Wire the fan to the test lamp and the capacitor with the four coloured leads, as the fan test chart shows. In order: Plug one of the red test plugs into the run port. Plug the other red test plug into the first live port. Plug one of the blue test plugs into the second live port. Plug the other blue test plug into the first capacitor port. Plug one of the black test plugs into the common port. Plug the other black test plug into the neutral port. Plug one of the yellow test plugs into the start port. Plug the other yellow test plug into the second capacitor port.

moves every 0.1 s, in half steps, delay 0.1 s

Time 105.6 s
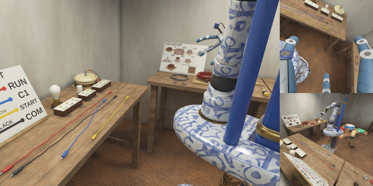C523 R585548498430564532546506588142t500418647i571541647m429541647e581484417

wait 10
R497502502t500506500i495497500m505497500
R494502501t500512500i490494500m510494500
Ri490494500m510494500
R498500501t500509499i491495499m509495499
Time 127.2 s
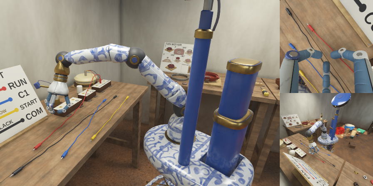C523 R402614443482591463499537593023t500481633i517510633m483510633e495551464

R471546417466526486500
R478546436467524487500
R486544462476518491500
R491538482488510496500
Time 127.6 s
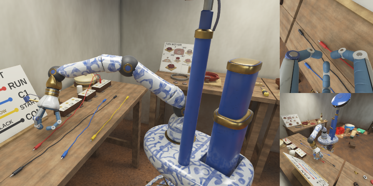C523 R396624426484582445521557579023t500481633i517510633m483510633e488560462

R496522493
R500506500498500501500
R501498502
hold
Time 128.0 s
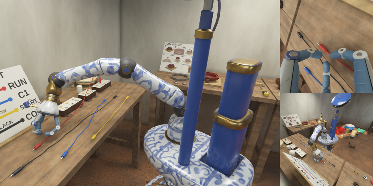C523 R396628424483580443523560577023t500481633i517510633m483510633e486562463

hold
hold
R501510490500498500500
R500522481
R497530476498496501500
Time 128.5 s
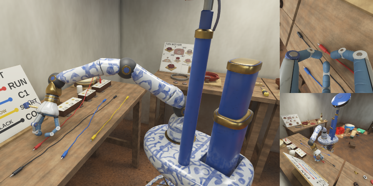C523 R396629423483580442523560577023t500481633i517510633m483510633e486563462

R498530478
R498524485
R499514494t500504500i497498500m502499500
R500508500t500506500i496497500m504497500
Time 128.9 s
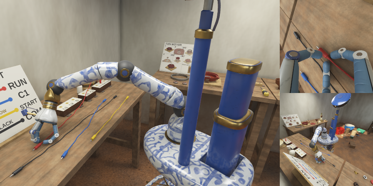C523 R395635419484580442521561577023t500481633i517510633m483510633e484565461

R500504500i496497500
R500504500t500505500i495498500m504498500
R500504500t500504500i495498500m505498500
R500504500t500502500i495498500
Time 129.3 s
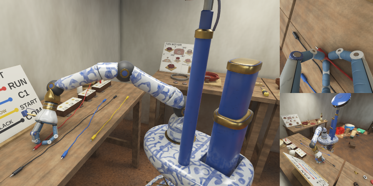C523 R395636419484580442521561577011t500487633i512506633m487507633e484566461

R500506500t500499500i495498500m505498500
Ri495498500m500500499
Ri495498500
Rt500503499i497499498m504499498
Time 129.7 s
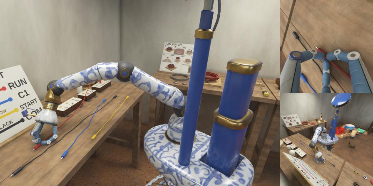C523 R395636419484579442521561577007t500486633i508504633m489505633e484566461

Rt500505498i496498496m506498497
R502502499
R501486502503498501500t500504498
R500468504507496503500i494497495m506497496
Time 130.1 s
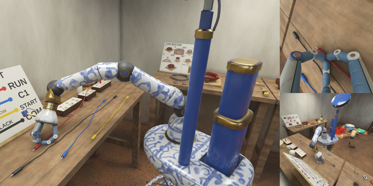C523 R395636419484580442521560577005t500489631i508504633m489506633e484566461

R502452511517490506500t500502499i493497495m507496496
R503442517528482511500t500502499i492497494m508496495
R505438527536476513500t500503499i491497494m509497495
R506436541540472516500m509497494
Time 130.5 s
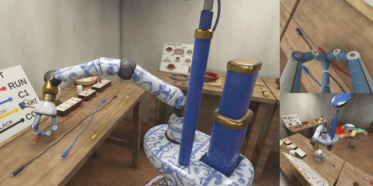C523 R396625422484587453509549587002t500491630i508503633m490503632e486562458

R507440551541472515500t500503499i490496493m510496494
R510444559541472515500t500504498i489496492m511496493
R510450567543472517500i488495491m512496492
R511456573543472517500t500505497i487495490m512495491
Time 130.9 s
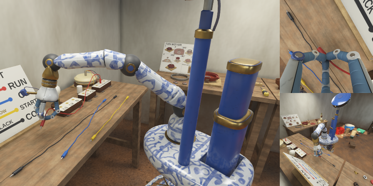C523 R397613435480595478485519597002t500492630i508503633m491503633e490557454

R510462578541472515500i486494490m513495491
R508468579541472515500t500506497i486494489m514494490
R507476582543472517500t500506496i485493488m514494489
R507480582543472517500t500507495i484493487m515494488
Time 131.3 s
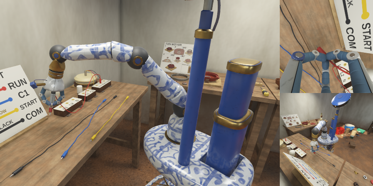C523 R399605452470595503464486592001t500492630i508503633m491503633e498548454

R504488581543472517500t500507496
R502494581543472517500
R499502575543472517500e535474493
R496508572543472517500
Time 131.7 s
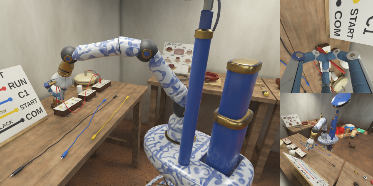C523 R399602471455586524450454573001t500493630i508503633m491503633e507541454

R492516565543472517500
R488524558540472516500
R486530546534476514500
R484534535528482511500
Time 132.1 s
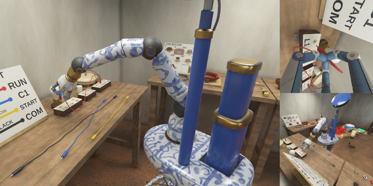C523 R396606485440570537445429544001t500493630i508503633m491503633e511538453

R482534525516490507500
R481530516
R489518509
hold
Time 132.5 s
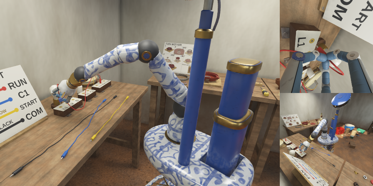C523 R392612490435564540445423534001t500493630i508503633m491503633e508540450

hold
hold
hold
R503506489500500496500m515493488
R508512481498500492500
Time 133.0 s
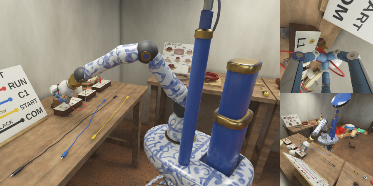C523 R392613490434564540446423534001t500493630i508503633m491503633e507541450

R506512487
R501508497498500497500
R498508504
R498508508
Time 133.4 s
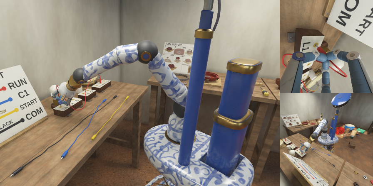C523 R393615488437567539443426535001t500493630i508503633m491503633e507541450

R498506508
R497506507
R498506504
R500506500
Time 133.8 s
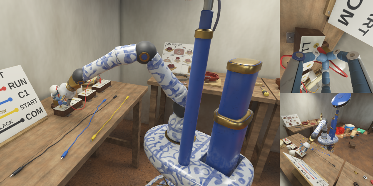C523 R393617489437567539442426535001t500493630i508503634m491503633e505542451

R502508499
R502508499
hold
R500506500
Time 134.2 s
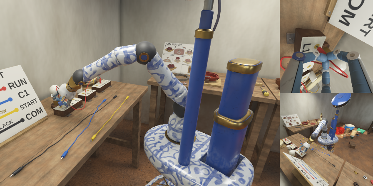C523 R393617489437567539442426535001t500493630i508503634m491504633e505542451

hold
hold
hold
R500508500
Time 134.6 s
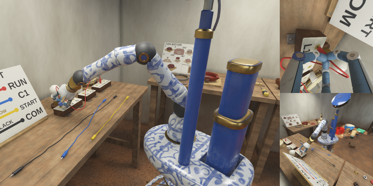C523 R393618489437567539442426535001t500493630i508503634m491503633e505542451

R502514499
R502520499
R500524500500500500500
R498528501
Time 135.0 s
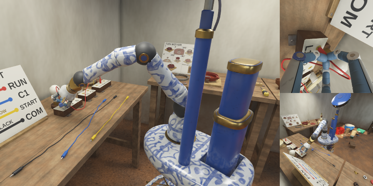C523 R393619489437567539443426535001t500494630i508504633m491504633e505543450

R498526501
R498526501
hold
hold
R498514501
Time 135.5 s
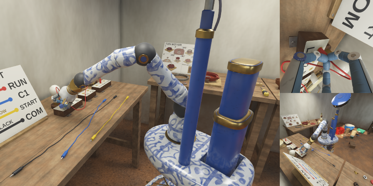C523 R393621489436566539443425534001t500496629i508506633m491506633e504543449

R497504502i484490488
R498498501t500500499i489493492m510494492
R498494501t500492502i500500497m501500497
R498494501t500487503i507505499m494505499
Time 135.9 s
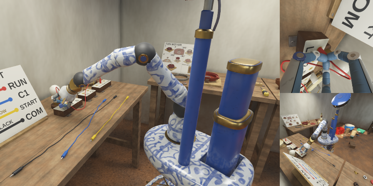C523 R393620489437567539443426535001t500494630i508504633m491504633e504543450

R499494498i509507500m492506500
R503492498t500491502i509506501m492507501
R505492497i504503501m496503501
R510484494t500499500i501500500m499501500
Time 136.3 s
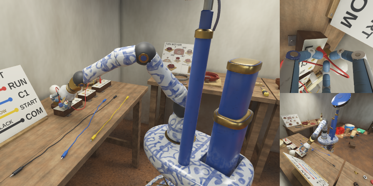C523 R393619489437567539442426535020t500482632i515509632m484509632e505543450

R515476491m500499500
R523468491503494493500
R528464492507486484500
R534462498510476473500
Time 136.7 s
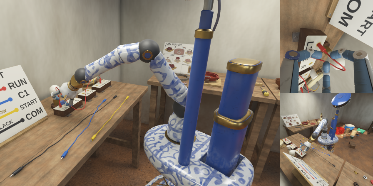C523 R396614487437568539441426533023t500481632i517509632m483510632e509539451

R538464505513466464500
R540468513514462461500
R544474518516462460500
R548478525516462460500
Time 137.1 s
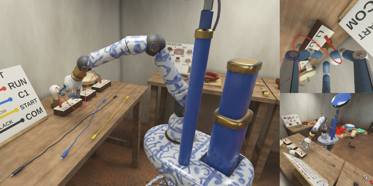C523 R405607488447578533420441510022t500481632i517509632m483509632e516535460

R548484530515462459500
R549490536515462459500
R550496540516462460500
R549502543516464460500
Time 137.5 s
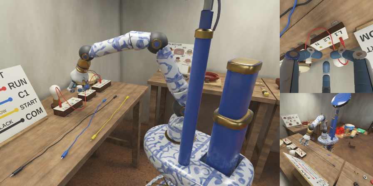C523 R416603494463588530408468478022t500481632i517509632m483509632e519533465

R549506543516464460500
R547512544516462460500
R546516545518462459500
R543522544518464459500
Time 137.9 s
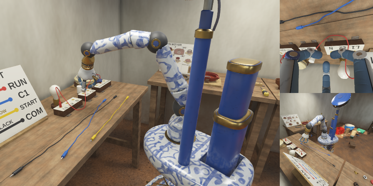C523 R427604503480592533413499450022t500481632i517509632m483509632e519534469

R542526543516464460500
R538532540516464460500
R534536538517464462500
R529540534517462462500
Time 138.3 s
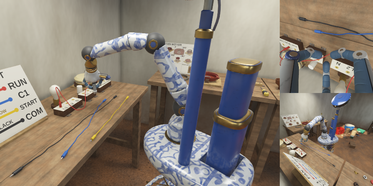C523 R437610513498591541436530430022t500481632i517509632m483509632e516535471

R526546528517464462500
R519546524516466465500
R513544518514470468500
R509540511510480478500
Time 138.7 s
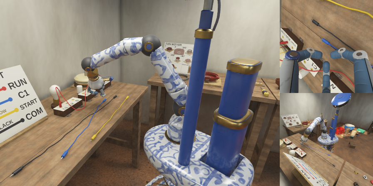C523 R443620520510584554469554422022t500481632i517509632m483509632e511538472

R504536507506490490500
R502522503502496496500
hold
hold
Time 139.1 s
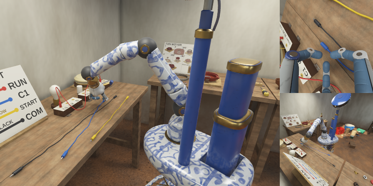C523 R444627522513580559483560422022t500481632i517509632m483509632e508541472

hold
hold
R502512511500506500500
R503526521500510500500
R504536526498510501500
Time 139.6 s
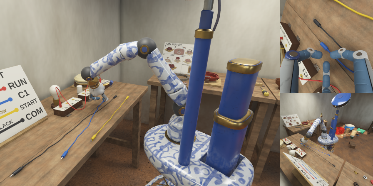C523 R445628523514580559482560422022t500481632i517509632m483509632e507542473

R505536525499508503500
R504528519
R502516508500502500500t500503500i498499500m502499500
R501508502t500505500i496498500m504498500
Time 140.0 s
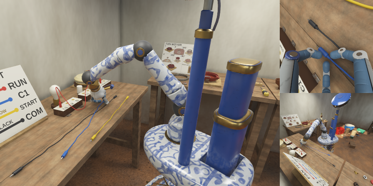C523 R445636528517580557477560423022t500481632i517509632m483509632e503545475

R501508502m504498500
Rt500504500i496499500m504498500
R499508503t500504500i495499500m504498500
R499508503t500504500m504498500
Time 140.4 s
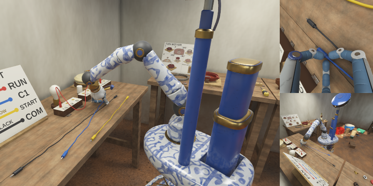C523 R446636528518580557476559423014t500486632i514506632m487507632e503545475

R499508503t500502500i495500500m504499500
Rt500499500i495500500m505498500
hold
Ri495500501m500501500
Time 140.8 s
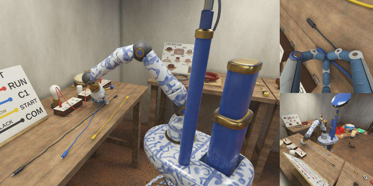C523 R446636528518580557476560423007t500488632i511504632m491505633e503545476

Ri499502500m501500499
Rt500503499i494500497m506498496
hold
Rt500504498i493499496m507497496
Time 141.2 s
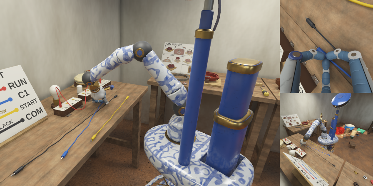C523 R446637528517580557476560423006t500487632i510503632m491504633e503545475

R499496503501500502500m508497495
R498480501499504503500t500504498i492498495m508496494
R496468498496512512500t500504498i491498494m509496493
R494460494493520523500t500503499i490497494m509496494
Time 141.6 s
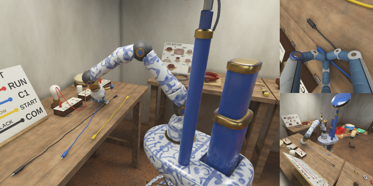C523 R445635528517581556475559423003t500490630i510503632m492503632e504545476

R492456491490526529500t500503499i490497493m510496493
R487454487487530533500i489497493m511496493
R481454484487530536500t500503499
R477456481487530536500
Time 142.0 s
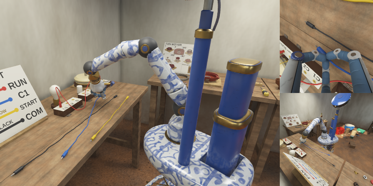C523 R443626526509587548449545427002t500492629i510502632m492503632e510540476

R476460479486532534500
R472462477487532536500m511495492
R467464473487532536500t500503498
R468468470485532537500
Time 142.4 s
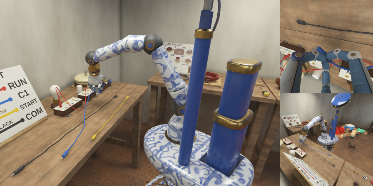C523 R437617521495592538424521439002t500492630i510502633m492503633e515536475

R466472471487530536500
R464474470487530536500t500504498i488496491m512495491
R461478470487532536500i489497492m511495492
R460480473487532536500i488496492m512495492
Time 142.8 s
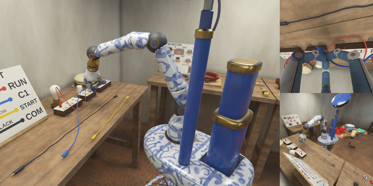C523 R429610514477592531409492459002t500492630i510502633m492503633e519534473

R460484473487530536500t500505498i487496491m513494491
R460490473487530536500t500505497i486495490m514494490
R460492473487530536500t500504498i487496491m513494491
R460496475487532536500i488496492m512495491
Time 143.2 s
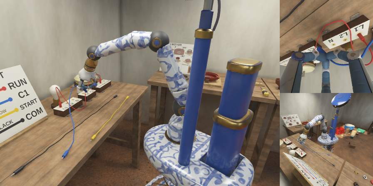C523 R419606508460587530408464484001t500492630i510502633m492503633e521533470

R459500478487532536500
R460504480487530536500t500505497i486495490m514494490
R462508483488532538500t500506496i485495488m515493488
R464514487487532536500t500507495i484494487m516492487
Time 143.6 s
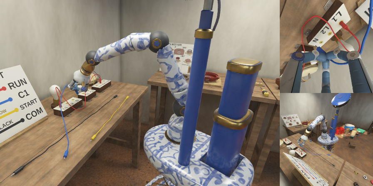C523 R410606503445577532421440510001t500492630i509502633m492503633e520533466

R466518490487528533500
R467518496490524529500
R471520499494516517500
R473522502
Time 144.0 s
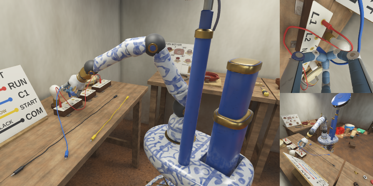C523 R402609501435566538442425531001t500492630i509502633m492503634e514536457

R481516504t500505497i486495490m514494490
R492506502501500502500t500504498i488496491m512495491
hold
hold
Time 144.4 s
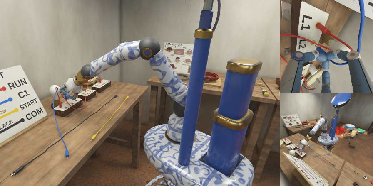C523 R397613501434564540445423533001t500492630i509502634m492503634e510539455

hold
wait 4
R504504495498500501500
R507510491497500502500
R504510495
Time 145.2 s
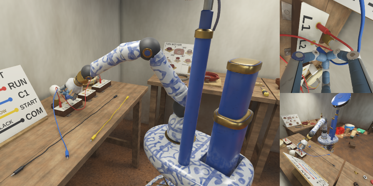C523 R398613501434564540446423534001t500492630i509502634m492503634e510539454

R500510500
R499508505
R496506509
R495506508
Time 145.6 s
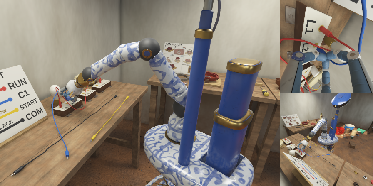C523 R398615501434564539446423534001t500492630i509502634m492503634e509539454

R496506505
R499506503
R501508502
R502508499
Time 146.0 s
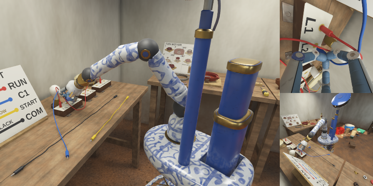C523 R397617502434564539446423534001t500492630i509502634m492503634e508540454

R502508499t500505497i487496490m513494490
Rt500506497i486495490m514493489
Rt500507496i485494488m516493488
Ri484494487m516492486
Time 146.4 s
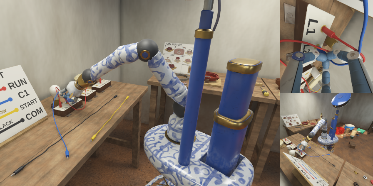C523 R398618502434564539446423534001t500493630i509502634m492503634e507540454

Rt500507495
R500502500m517492486
R500508500
R500514500
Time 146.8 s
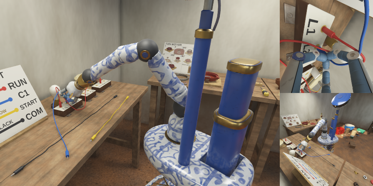C523 R398618502434564539446423534001t500493631i509503634m492503634e507540454

R500518500500500500500
R500520500i484493487
R500522500
R499524498
